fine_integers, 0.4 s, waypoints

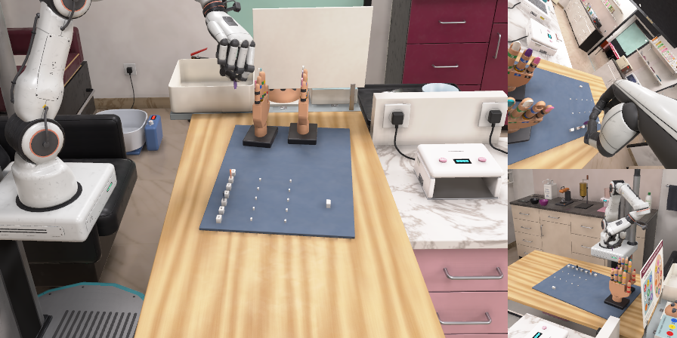R 542 258 245, -8 -24 -97, 72 -68 11, 0, tips 25 55 154, 27 74 157, 10 64 89, -14 61 79, -31 59 72. Base. Camera 724 -1218 823, -8 86 -50, 100 8 -2
54151,25781,24492,27076,11446,-2559,0,2459,5540,15397,2655,7380,15678,951,6389,8893,-1400,6102,7929,-3102,5922,7208,0,0,0

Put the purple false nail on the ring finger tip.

57133,32025,26207,24514,15967,-1941,0,2558,6547,14890,2857,6311,15064,948,6316,8870,-1421,6143,7896,-3045,5917,7210,1,1,1
